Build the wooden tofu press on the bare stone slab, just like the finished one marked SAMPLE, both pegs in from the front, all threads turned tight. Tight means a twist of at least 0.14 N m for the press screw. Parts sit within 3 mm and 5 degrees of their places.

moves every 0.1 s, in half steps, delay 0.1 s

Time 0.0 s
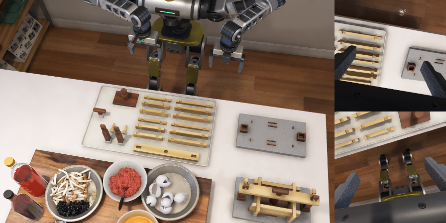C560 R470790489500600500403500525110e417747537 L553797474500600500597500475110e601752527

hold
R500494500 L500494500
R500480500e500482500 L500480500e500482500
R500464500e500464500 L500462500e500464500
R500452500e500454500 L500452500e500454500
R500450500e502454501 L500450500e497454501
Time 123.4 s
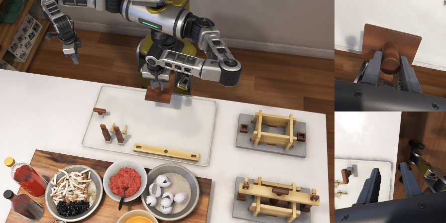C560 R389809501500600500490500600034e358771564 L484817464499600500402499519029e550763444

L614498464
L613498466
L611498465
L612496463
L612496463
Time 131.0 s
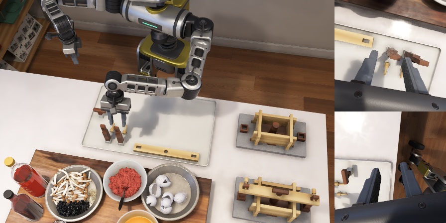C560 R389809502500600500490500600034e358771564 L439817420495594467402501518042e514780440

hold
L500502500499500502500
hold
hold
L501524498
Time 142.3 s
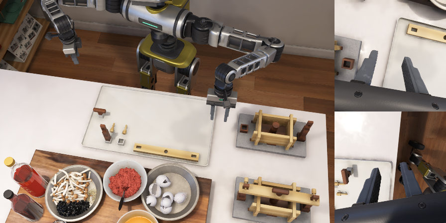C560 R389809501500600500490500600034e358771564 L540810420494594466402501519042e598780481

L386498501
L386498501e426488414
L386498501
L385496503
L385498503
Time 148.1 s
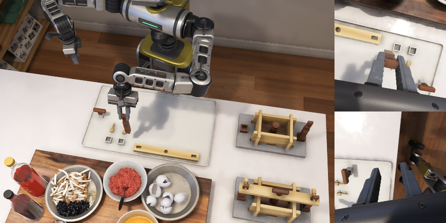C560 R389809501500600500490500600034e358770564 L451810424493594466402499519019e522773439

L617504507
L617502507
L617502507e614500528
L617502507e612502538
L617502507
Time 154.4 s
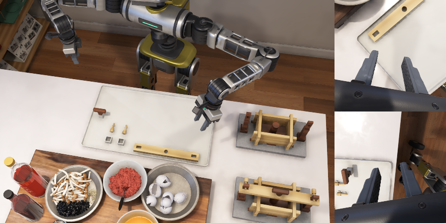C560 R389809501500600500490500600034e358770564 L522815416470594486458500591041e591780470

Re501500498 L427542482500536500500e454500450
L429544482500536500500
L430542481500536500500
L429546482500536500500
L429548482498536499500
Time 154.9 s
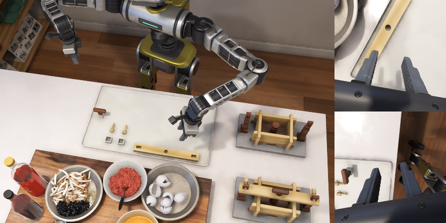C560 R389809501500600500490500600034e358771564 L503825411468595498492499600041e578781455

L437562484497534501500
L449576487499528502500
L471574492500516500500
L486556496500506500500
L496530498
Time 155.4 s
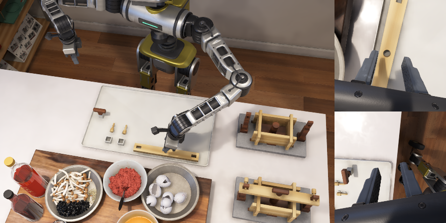C560 R389809501500600500490500600034e358771564 L488842407468595506519500598041e563787446

hold
hold
hold
hold
L500526500
L500552500
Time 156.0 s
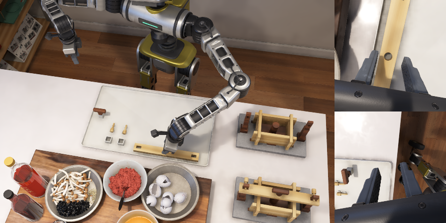C560 R389809501500600500490500600034e358771564 L487846407468594506519500598041e563788446

L502562501
L500552500
L500532500
L500512500
hold
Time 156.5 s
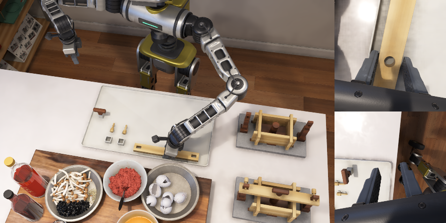C560 R389809501500600500490500600034e358771564 L487859407468595507519500598041e561793446

L500500500500500500460
hold
hold
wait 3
L500470500
L500440500
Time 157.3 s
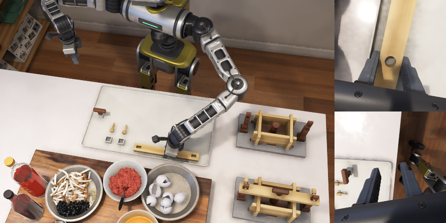C560 R389809501500600500490500600034e358771564 L488859407468595506519500598036e561793446

L500410500e511462500
L499398502e505460498
L500390500e504462500
L503390499e503462499
L513394501
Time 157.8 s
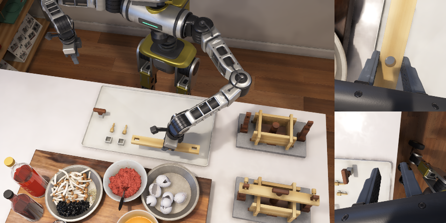C560 R389809501500600500490500600034e358770564 L487839407468595506519500598036e563785446

L528398506
L551412509
L576430511
L592456514
L602476516
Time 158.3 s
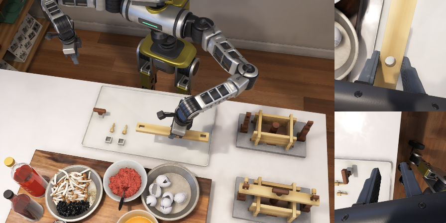C560 R389809501500600500490500600034e358770564 L498812409468595506519500598036e570777450

L606492517
L608498518
L608500518
L608500518
L607500515
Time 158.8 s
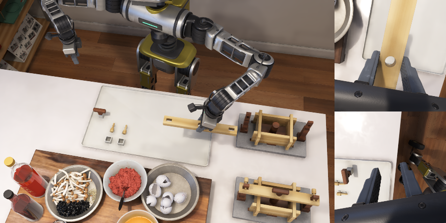C560 R389809501500600500490500600034e358770564 L523809413468594506519500598036e586778464

L607500515
L608500516
L608500516
L608500518
L608500518e520508539
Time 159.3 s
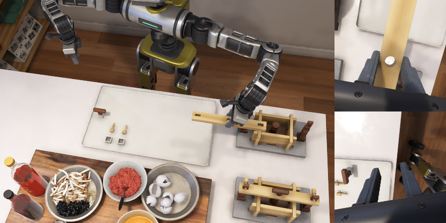C560 R389809501500600500490500600034e358770564 L555809418468594506519500598036e596780478

L608498516e516508533
L607498515e512506527
L606500517e510502522
L606502517e507502514
L607502515
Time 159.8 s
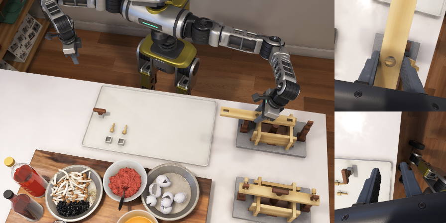C560 R389809501500600500490500600034e358771564 L583809422467594506519500598036e600781487

L600506515
Re501500498 L573520512e502490505
L541532507
L517524501
hold
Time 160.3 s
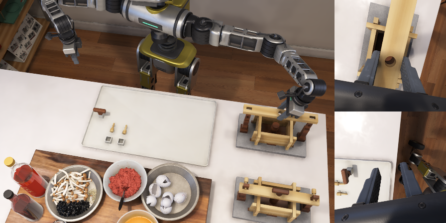C560 R389809501500600500490500600034e358771564 L605813426468594507519500598036e601780488

hold
L500498500
hold
L500504500
L498510499
hold
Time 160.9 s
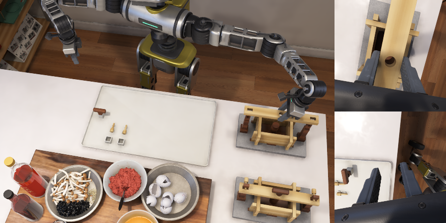C560 R389809501500600500490500600034e358771564 L606814426468594507519500598036e601780489

hold
hold
L499506502
L499512502
L500516500
L500516500
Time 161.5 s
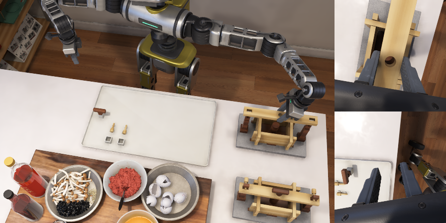C560 R389809501500600500490500600034e358771564 L605817426468594507519500598036e601780489

L500512500
hold
hold
hold
L500516500
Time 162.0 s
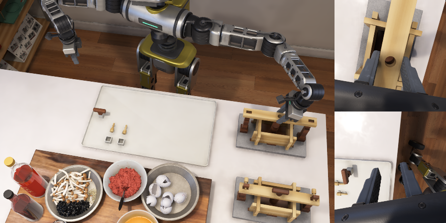C560 R389809501500600500490500600034e358771564 L605819426468595506519500598036e601780490

L500532500
L502540501
L502536501
L500528500
L500520500
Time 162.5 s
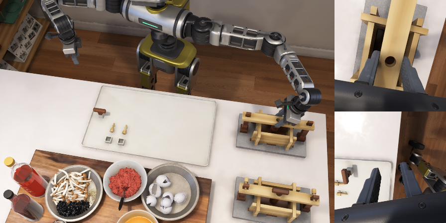C560 R389809501500600500490500600034e358771564 L606827426468594507519500598036e602780491

hold
hold
hold
L500502500500500500516
hold
hold
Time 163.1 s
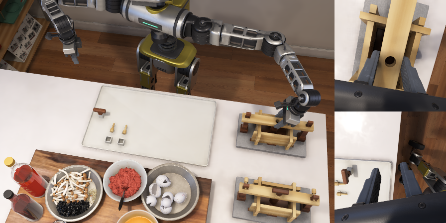C560 R389809501500600500490500600034e358771564 L606829426468594506519500598050e602780491

hold
L500484500
L500456500
L495428502
L486410503
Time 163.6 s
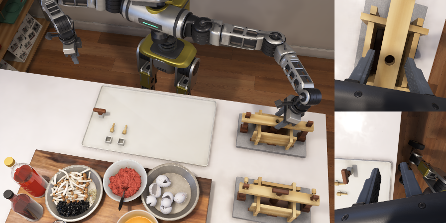C560 R389809501500600500490500600034e358771564 L606825426468594506519500598052e602780491

L461420505499500497484
L424454511500500496500
L399484517500500496500
L392498519500500496500
L390502518500500496500
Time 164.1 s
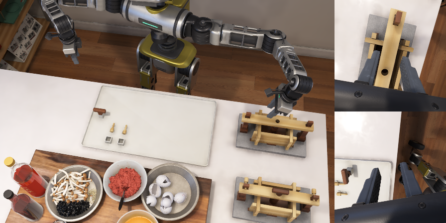C560 R389809501500600500490500600034e358771564 L591810428471595506519500598036e602779494

L388502517500500496500
L391502516499500497500
L391502516499502497500
L388502517499502497500
L388502517500500496500
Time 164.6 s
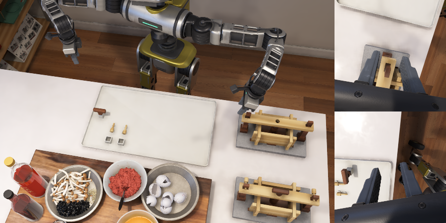C560 R389809501500600500490500600034e358771564 L563810433476597505519500598036e602778494

L390502518
L391502516500500496500
L391502516
L391502516500500496500
L393502517500500496500
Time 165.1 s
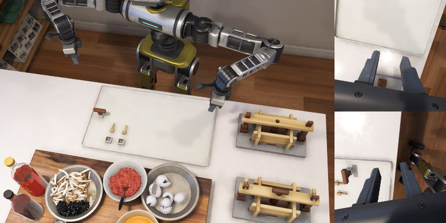C560 R389809501500600500490500600034e358771564 L534810437480598504519500598036e597779479

Re500502500 L393502517500500496500e440504417
L393504517499500497500
L391504516497500497500
L392510519500500496500
L393512517500500496500
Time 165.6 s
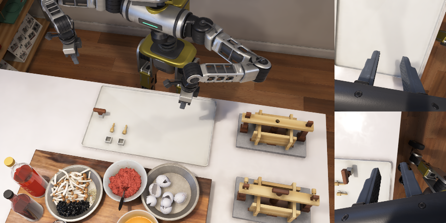C560 R389809501500600500490500600034e358771564 L505811442485599503519500598036e579780457

L393514517500500496500
L393516517498500495500
L393518517e395494461
L395520516499500497500e393494471
L395522516500500496500
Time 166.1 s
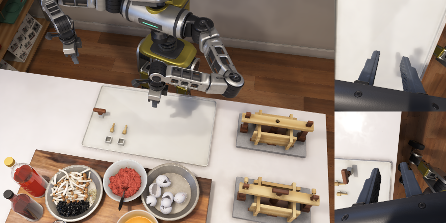C560 R389809501500600500490500600034e358771564 L476815446490599503519499598036e551780441

L395522516498500495500
L393522515497500497500
L393520515497500497500
L395520516499502497500
L395520516499502497500
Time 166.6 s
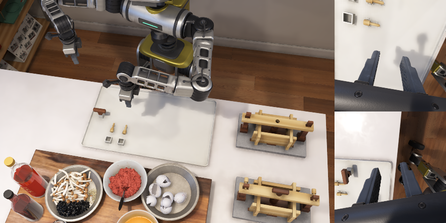C560 R389809501500600500490500600034e358771564 L448821450495600501519500598036e521780439

L393522515500500496500
L393522515498500495500
L400532514
L412550512498500499500
L436560507499500497500
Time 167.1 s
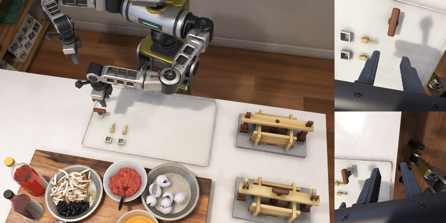C560 R389809501500600500490500600034e358771564 L420827455499600501520500598036e492781449

L464560502
L487544499
L499520497
hold
hold
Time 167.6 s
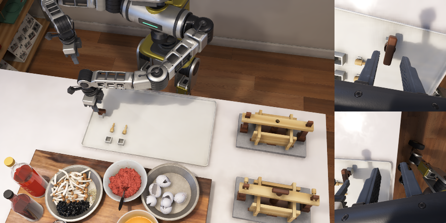C560 R389809501500600500490500600034e358771564 L411839456501600500520500598036e483786456

hold
L499520497502498501500
L499538497503496499500
L500544500
L499536502500498500500
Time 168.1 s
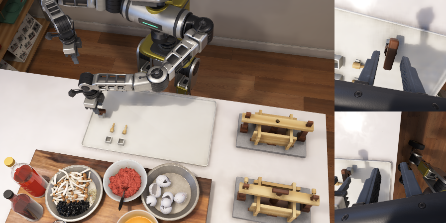C560 R389809501500600500490500600034e358771564 L411844456501600501518499598036e483788456

L500522500
hold
hold
L500500500500500500464
hold
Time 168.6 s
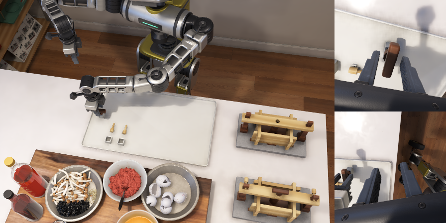C560 R389809501500600500490500600034e358771564 L411848456501600501517499598031e482790457

hold
hold
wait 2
L500476500
L503452499
L515440496500494500500
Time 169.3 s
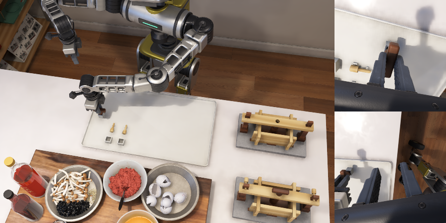C560 R389809501500600500490500600034e358771564 L411845456501600501517499598015e483790457

L532444492500484500500
L555462484500474500500
L573482477501466498500
L583490475501462498500
L584492477501460498500
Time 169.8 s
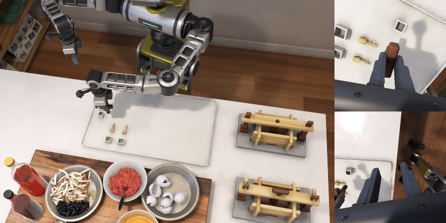C560 R389809501500600500490500600034e358771564 L422835453500600501500499600015e493784449

L584492477500460500500
L584492477500460500500
L582492477501462498500
L582492477503462499500
L582492477500460500500
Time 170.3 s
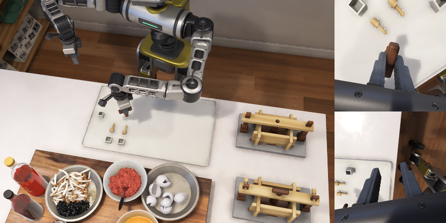C560 R389809501500600500490500600034e358771564 L446833446500600501461499592015e515784440

L585492476500460500500
L585492476501462498500
L582492477501462498500
L582492477501462498500
L582492477500462500500
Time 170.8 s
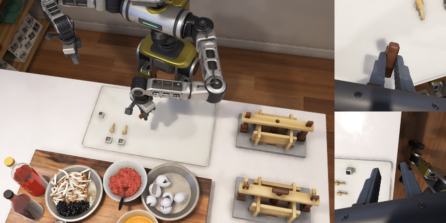C560 R389809501500600500490500600034e358771564 L468831440500600501431499572015e538784439

L585492476500460500500
L584492477501460498500
L582492477501462498500
L582492477500462500500
L583490475500460500500
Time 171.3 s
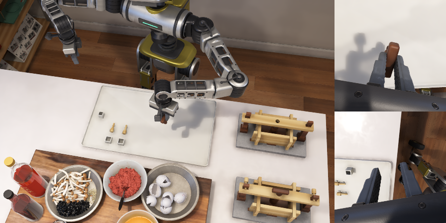C560 R389809501500600500490500600034e358771564 L490828433499600501410499543015e559784444

L583490475501460498500
L582490477501462498500
L583490479498462499500
L583488479498462499500
L583486479500460500500
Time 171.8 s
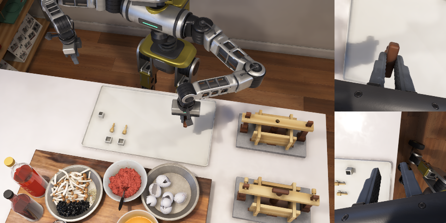C560 R389809501500600500490500600034e358771564 L513826427499600500400499508015e577783455

L582486481501460498500
L583486484501462498500
L583482484500462500500
L583480484500462500500
L582480485501460498500
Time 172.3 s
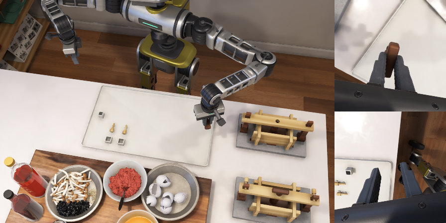C560 R389809501500600500490500600034e358771564 L535821423499600500404499472015e589781466

L582480485499460497500
L582480485498460499500
L584478486500462500500
L584478488500462500500
L582478487501462498500
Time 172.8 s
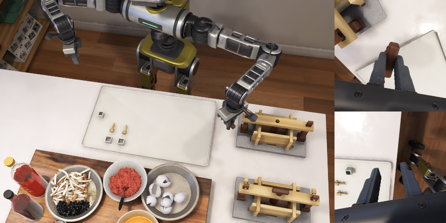C560 R389809501500600500490500600034e358771564 L557816419499600500420499440015e595780476

L581482489501460498500
L584484493501460498500
L584486502498462499500
L584490508498462499500e514502528
L583494514501462498500e514506528
